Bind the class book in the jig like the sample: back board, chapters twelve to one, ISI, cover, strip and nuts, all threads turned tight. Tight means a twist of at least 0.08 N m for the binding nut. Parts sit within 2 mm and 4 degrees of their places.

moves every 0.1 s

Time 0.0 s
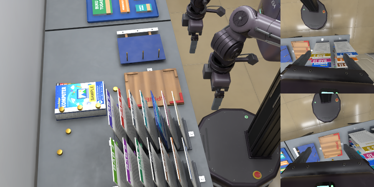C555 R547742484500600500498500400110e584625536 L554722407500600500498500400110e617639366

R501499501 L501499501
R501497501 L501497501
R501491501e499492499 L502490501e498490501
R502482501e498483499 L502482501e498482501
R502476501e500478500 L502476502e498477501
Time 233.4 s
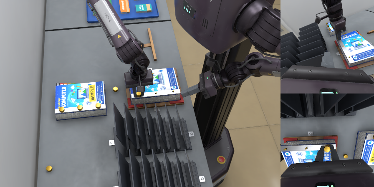C555 R496796458500600500400500493021e451693508 L538772441414551491512535593000e653704410

R500500501500553500500
R500500501500554500500
R500500501500554500500e503510507
R500500501500554500500
R500500501500554500500
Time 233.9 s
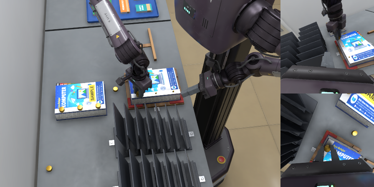C555 R496796458500600500442500582021e453699513 L538772441414551491512535593000e653704410

R500500501500554500500
R500500501500554500500
R500500501500554500500
R500500501500553500500e505508505
R501500501500553500500
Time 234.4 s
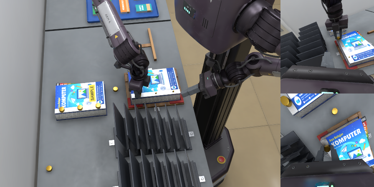C555 R496796458500600500540500592021e456705517 L538772441414551491512535593000e653704410

R501500501500554500500e503505502
R501500501500554500500e500500499
R501500501500554500500
R500500501500554500500e499498499
R500500501500554500500
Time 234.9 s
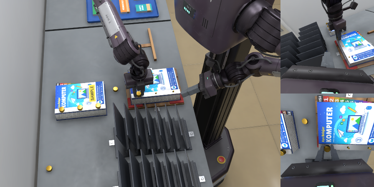C555 R496796458500600500599500513021e457706518 L538772441414551491512535593000e653704410

R500500501500554500500e501501500
R500500501500553500500e499499499
R500500501500553500500
R500500501500542500500
R500500501500520500500
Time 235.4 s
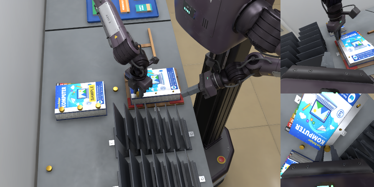C555 R496796458500600500568500427021e458708519 L538772441414551491512535593000e653704410

hold
hold
R500500501500500500510
hold
hold
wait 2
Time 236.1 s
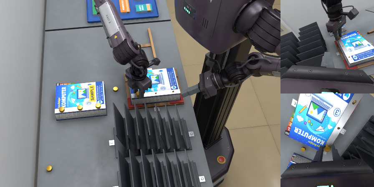C555 R495796458500600500565500424031e458708519 L538772441414551491512535593000e653704410

hold
R501499501500496500500
R502499501500477500500e497494495
R502499500500457500500
R501499500500448500500
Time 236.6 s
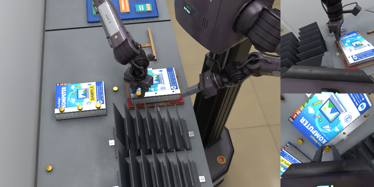C555 R496796458500600500591500459031e457706518 L538772441414551491512535593000e653704410

R501500500500446500500e494490493
R500500500500446500500
R500499500500447500500
R501499501500446500500e494488492
R501500501500446500500
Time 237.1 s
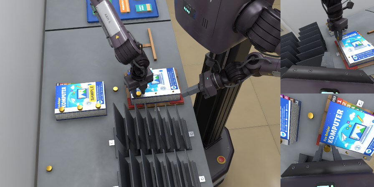C555 R496796458500600500582500557031e454700513 L538772441414551491512535593000e653704410

R500500501500446500500
R501499501500447500500
R501499501500447500500e496487490
R500500501500446500500
R500500500500446500500
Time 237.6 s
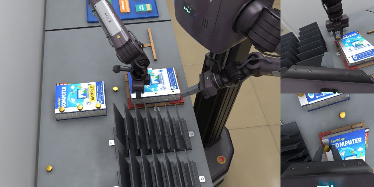C555 R496796458500600500494500600031e452694508 L538772441414551491512535593000e653704410

R501499500500446500500e497487488
R501499501500446500500
R501499501500447500500
R501499501500446500500e498485488
R500500500500446500500
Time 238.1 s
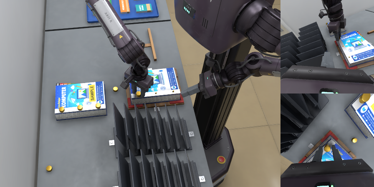C555 R496796458499600500411500546031e450687502 L538772441414551491512535593000e653704410

R500500500500447500500
R501499501500446499500e499494497
R501499501500446500500e499501503
R500500501500447500500e500500500
R500500501500447500500e499498500
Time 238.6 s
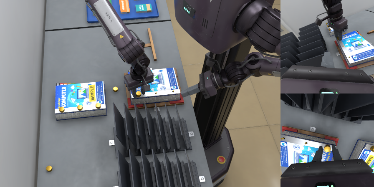C555 R496796458500600500414500449031e450684499 L538772441414551491512535593000e653704410

R500499501500446500500e500498499
R501499501500446500500e499500502
R501500500500446500500
R501500501500446500500
R500499501500450500500
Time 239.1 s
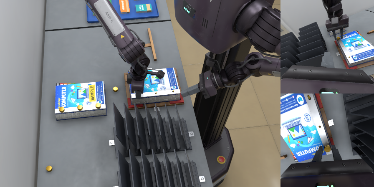C555 R496796458500600500499500400031e450681497 L538772441414551491512535593000e653704410

R500499501500469500500
hold
R501500501
R501500501500500500500
R501500501500500500469
hold
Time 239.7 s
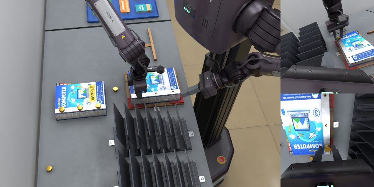C555 R496796458500600500517500402031e451679494 L538772441414551491512535593000e653704410

hold
hold
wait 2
R500499501
hold
R500499501500504500500
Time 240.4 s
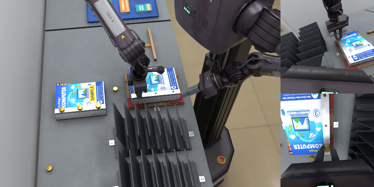C555 R496796458500600500517500401020e451679494 L538772441414551491512535593000e653704410

R500499501500523500500
R500499501500543500500
R500499501500552500500
R500499501500553500500
R500499501500554500500
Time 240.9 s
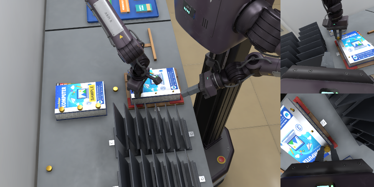C555 R496796458500600500446500416020e450685501 L538772441414551491512535593000e653704410

R500499501500554500500
R501499501500553500500
R501499501500553500500
R501499501500554500500
R501499501500554500500
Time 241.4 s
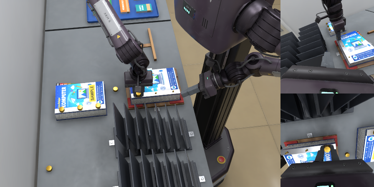C555 R496796458500600500400500503020e451693508 L538772441414551491512535593000e653704410

R501499501500554500500
R501499501500554500500e503509507
R501499501500554500500
R501499501500554500500
R501499501500553500500
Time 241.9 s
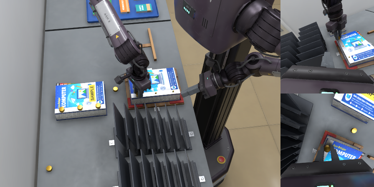C555 R495796458500600500442500582020e454700513 L538772441414551491512535593000e653704410

R502499501500553500500
R502499501500554500500
R502499501500554500500
R502499501500554500500e504508504
R502499500500554500500
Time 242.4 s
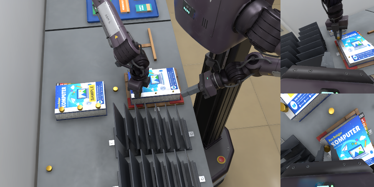C555 R495796458499600500549500587020e456706517 L537772441414551491512535593000e653704410

R502499500500554500500e502503501
R501499500500553500500e500500500
R501499500500553500500e500501501
R501499500500554500500e499499499
R501499500499554500500
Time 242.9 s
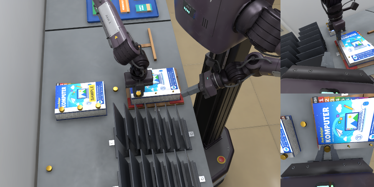C555 R496796459500600501600500503020e457707518 L538772441414551491512535593000e653704410

R501499500499554500500e500500501
R501499500500554500500e499498499
R501499500500550500500
R501499500500531500500
R501499500500511500500
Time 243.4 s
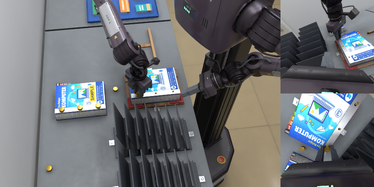C555 R496796458500600501566500425020e458708519 L538772441414551491512535593000e653704410

hold
hold
R501499500499500500510
hold
hold
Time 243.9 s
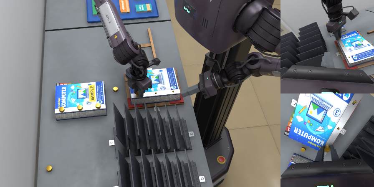C555 R496796458500600500565500424020e458708519 L538772441414551491512535593000e653704410

hold
hold
R500500501
R500500501500496500500
R501500502500477500500e496494495
